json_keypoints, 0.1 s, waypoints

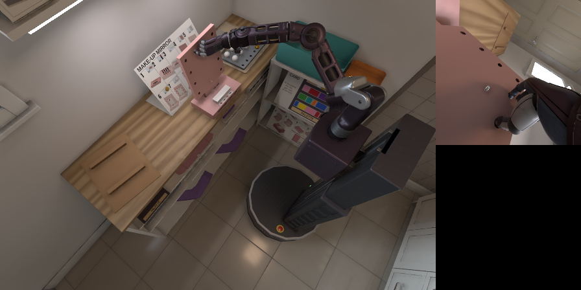R 723 -23 1116, 97 7 -24, -9 99 -9, 24, tips 15 17 104, 13 69 105, 5 38 53, -9 36 47, -18 35 43. Base. Camera 94 520 1817, 31 -30 -90, -74 -67 -4
{"arm": {"points": [606.4, -31.4, 1144.5, 724.7, -45.4, 1118.0, 720.7, -1.3, 1114.2], "thumb": [14.8, 16.5, 104.1], "index": [13.3, 69.3, 104.6], "middle": [5.3, 37.8, 53.0], "ring": [-8.7, 36.0, 47.4], "little": [-18.2, 34.9, 43.3]}, "base": [0.0, 0.0, 0.000]}

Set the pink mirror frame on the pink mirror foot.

{"arm": {"points": [605.3, -26.1, 1145.9, 722.9, -32.6, 1118.6, 720.3, -3.4, 1116.2], "thumb": [16.0, 56.4, 86.1], "index": [19.4, 20.8, 82.7], "middle": [5.3, 37.8, 52.9], "ring": [-9.0, 35.5, 47.0], "little": [-17.7, 34.1, 43.8]}, "base": [-0.5, 0.0, 0.000]}
